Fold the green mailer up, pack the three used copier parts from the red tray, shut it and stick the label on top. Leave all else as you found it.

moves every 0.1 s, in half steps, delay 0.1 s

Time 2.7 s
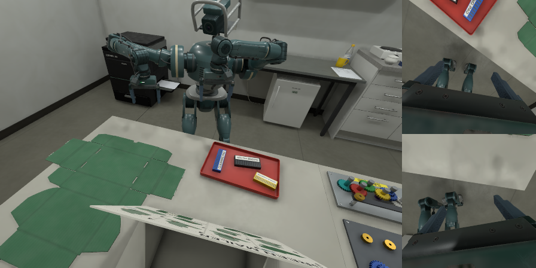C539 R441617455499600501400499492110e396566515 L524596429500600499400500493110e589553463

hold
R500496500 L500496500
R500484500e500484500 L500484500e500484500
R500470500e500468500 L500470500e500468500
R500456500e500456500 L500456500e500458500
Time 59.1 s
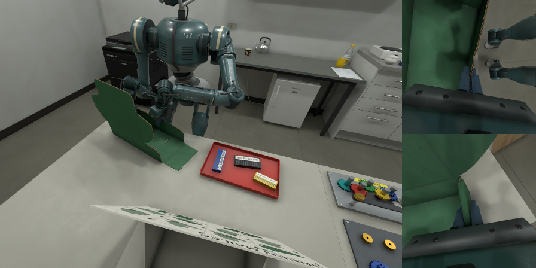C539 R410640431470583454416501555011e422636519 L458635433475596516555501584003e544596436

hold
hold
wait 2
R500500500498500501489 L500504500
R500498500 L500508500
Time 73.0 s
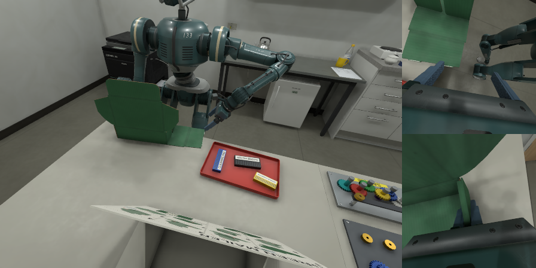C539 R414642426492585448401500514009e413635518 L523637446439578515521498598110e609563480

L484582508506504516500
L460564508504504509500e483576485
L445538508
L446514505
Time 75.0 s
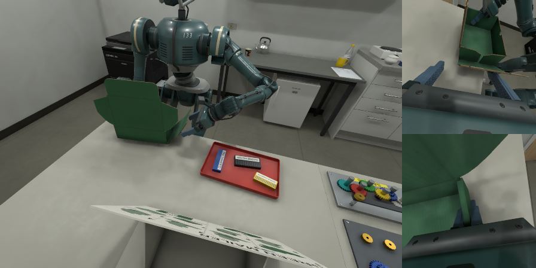C539 R414642426493585447401500514009e413635518 L490618408419557514518500598110e584594455

L431474515502484525500
L440484519502476513500
L463496513502470503500
L484502506501464497500
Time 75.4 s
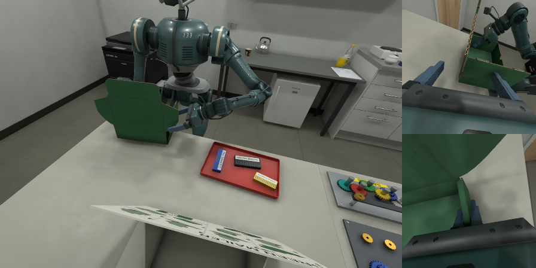C539 R414642426492585448401500514009e413635518 L476612411410544504505501600110e583598456

L497504502500462493500
L498506504500462493500
L493508504497462492500
L487510506495464489500
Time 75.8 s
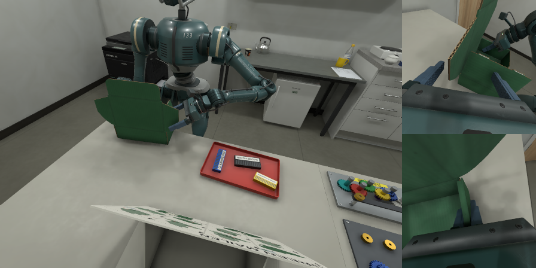C539 R414642426492585447401500514009e413635518 L475613412414547480478501598110e588594459

L474520508491472480500
L462530509490480475500
L472532509499478477500
L488528508508470480500
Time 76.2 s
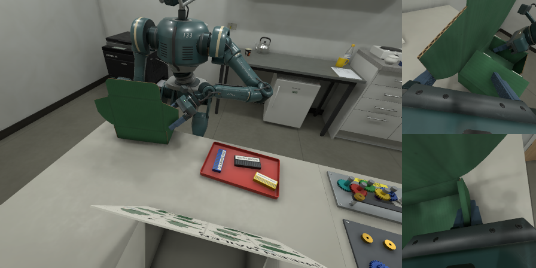C539 R414642426492585447401500514009e413635518 L470616414426555461461511591110e580602457

L501526509515466483500
L506522508517466486500
L509522510517466489500
L509520510518466490500
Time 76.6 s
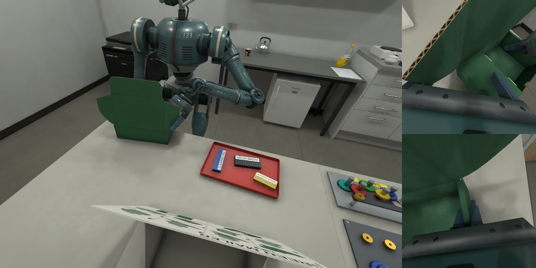C539 R414642426492585447401500514009e413635518 L471620416442566451441507580110e572608455

L511520512518466490500
L511520512517466493500
L508520509514464493500
L506518506514464493500
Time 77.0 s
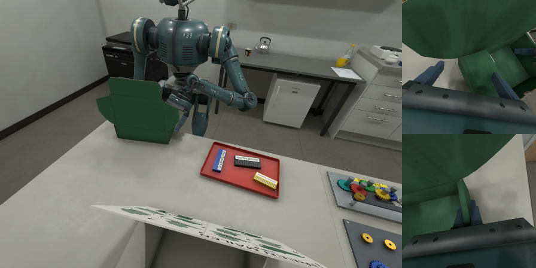C539 R414642426493585447401500514009e413635518 L473624419460574447421500561110e564613455

L504518499512464492500
L502518496510464493500
L503520493508462494500
L502524492507462496500
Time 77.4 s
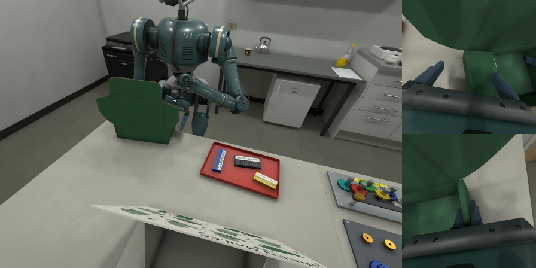C539 R414642426493585447401500514009e413635518 L474627419475580445409499541110e553617455

L502528489507462496500
L504530488505466497500
L503522491502478496500
hold
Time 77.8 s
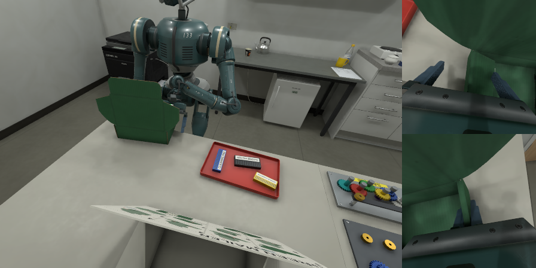C539 R414642426492585447401500514009e413635518 L475633417490582444401499516110e546620456

hold
hold
L498506497500500500460
L497510495500500500460
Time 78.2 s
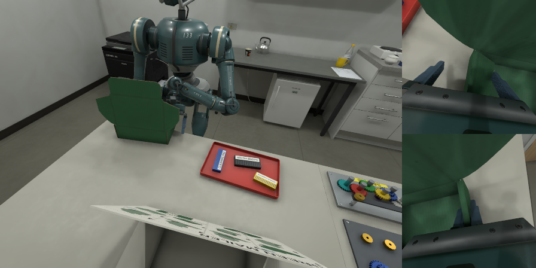C539 R414642426492585447401500514009e413635518 L475633417491582444401499514108e546620456

L494512494502500499460
L494512494501500497460
L493512493499500498460
L494514492500500500460
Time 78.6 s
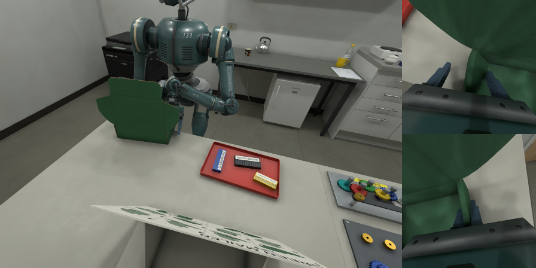C539 R414642426492585447401500514009e413635518 L473635416492583444401500515072e545620456

L497512495500500500460
L501512497500500500460
L501512497500500500460
L501512497500500500460
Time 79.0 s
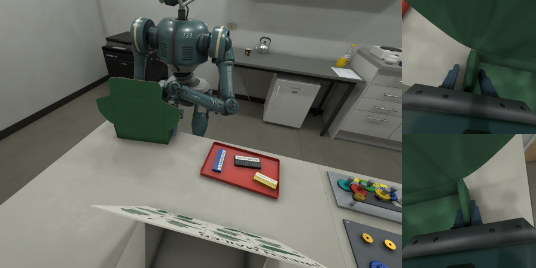C539 R414642426492585447401500514009e413635518 L472637415490582444401498515032e546620457

L503512498501498497463
L508514497
hold
L509510496
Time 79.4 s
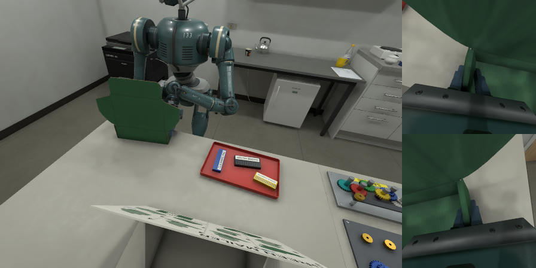C539 R414642426493585447401500514009e413635518 L472637415489582444401497515024e546621457

L509508496
L508506497
L508502497
L505500497
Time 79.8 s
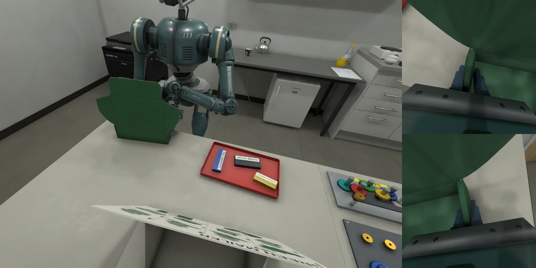C539 R414642426493585447401500514009e413635518 L472637415490583444401497514019e546621457

hold
hold
hold
hold
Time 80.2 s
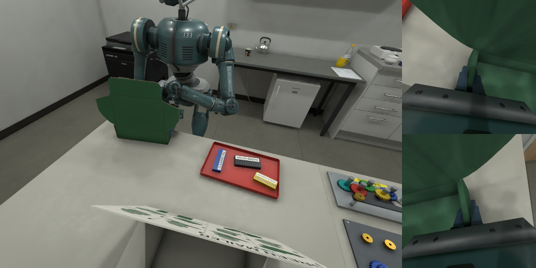C539 R414642426492585447401500514009e413635518 L473637415492583444401500514009e545620457

L497508499500502500497
L498516501
L500526500
L500536500502502499504
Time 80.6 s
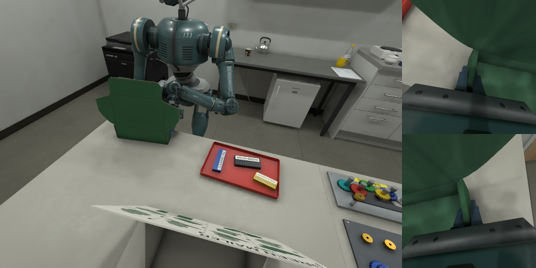C539 R414642426492585447401500514009e413635518 L473638415492582444401499514010e546621457

L503540501502502499500
L503538501
L504538499
L503540498
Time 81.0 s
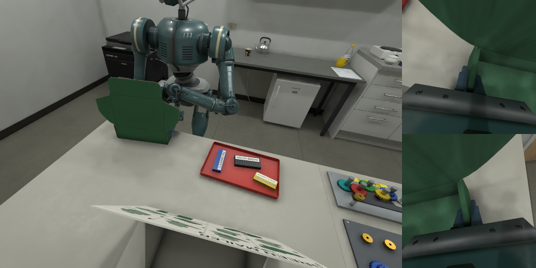C539 R414642426492585447401500514009e413635518 L473640415491583445401499514010e546621458

L503540498
L503540498
L503542498
hold
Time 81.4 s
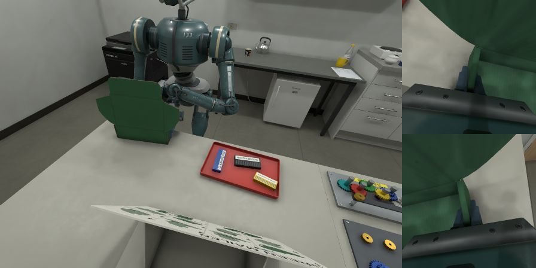C539 R414642426492585447401500514009e413635518 L474640415492583445401499514009e546621458

hold
hold
R499508498 L503518498
R499502498 L503500498
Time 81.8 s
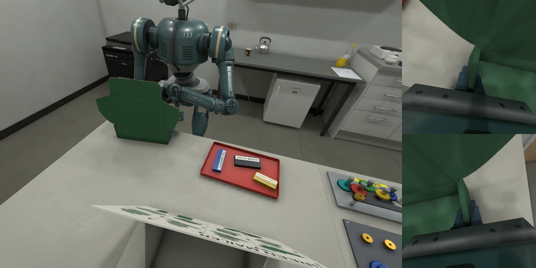C539 R414642426492585447401500514009e413635518 L474640415492584446401499514009e546621458

R500500500 L503494498
hold
hold
R497504499
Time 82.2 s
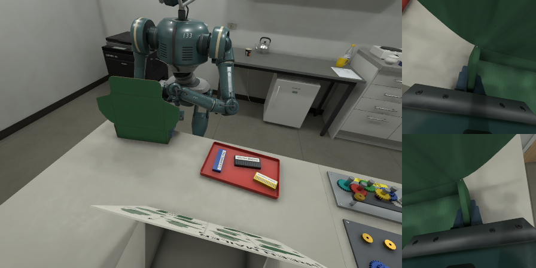C539 R414641426492584446401500514009e413635519 L474639415492583445401499514009e546621458

L501500497497502499540
L502500499497502499540
L502500499497500499540
L500502500500500500540
L497502499500500500533
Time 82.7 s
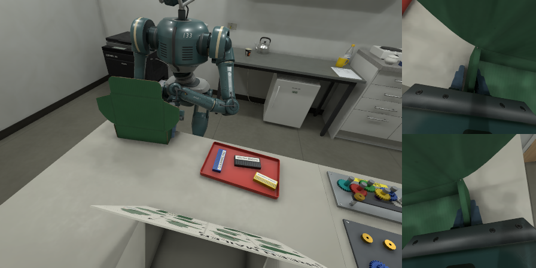C539 R414641426492584446401499514009e413635519 L474639415492583444401500514031e546621458

hold
hold
hold
L501494502
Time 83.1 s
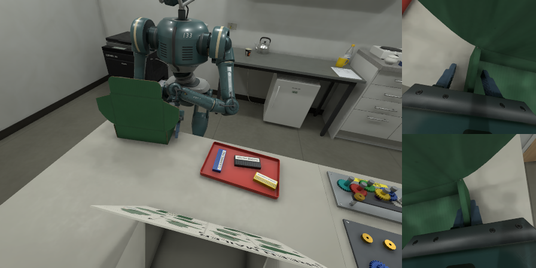C539 R414641426492584446401499515009e413635519 L474639415492583444401500514060e546621458

L501462509
L504426517
L511410517500502500500
R501500497 L527416508502504499500e500470464
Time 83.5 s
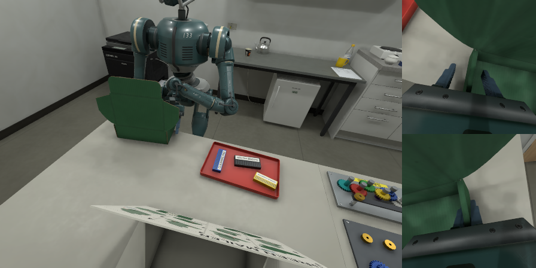C539 R414641426492584446401500514009e413635519 L475626418491582444401500515060e544619455

R503488491497502499500 L552442487503506498500e536466471
R508476480497504499500 L573468468506506498500e566472487
R516478460500508500500 L585484457509506499500e583474502
R521490442500512500500 L588490455508508497500e597460500
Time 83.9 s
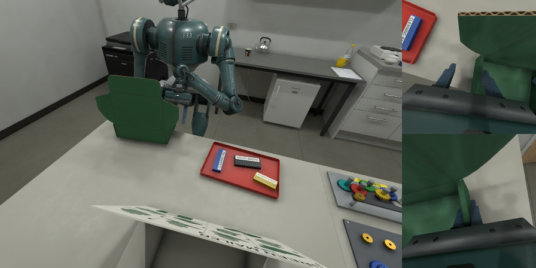C539 R415638423491583446401500517009e415634513 L486618414490584447402500518060e555613451

R525498433499514498500 L587492454506508498500e597454505
R524500438499512498500 L586492456506508498500e587460514
R515498461499508498500 L585490457506508498500
R505498487 L579490459504506499500
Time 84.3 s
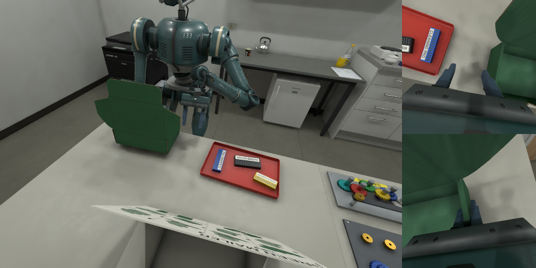C539 R419638410486583447403500526009e420630503 L505616405489587452403501525060e574604454

L550494474503504501500
hold
R500500500 L502500499
hold
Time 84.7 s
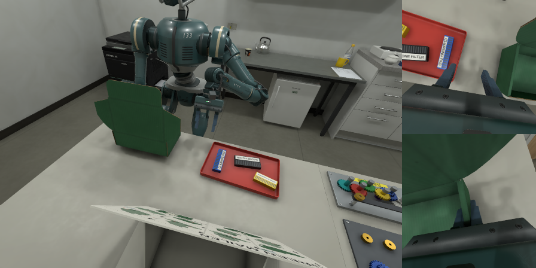C539 R420638409486583447404500526009e420630503 L513614400487587453404501527060e579602456

hold
hold
R500500500
R500502500
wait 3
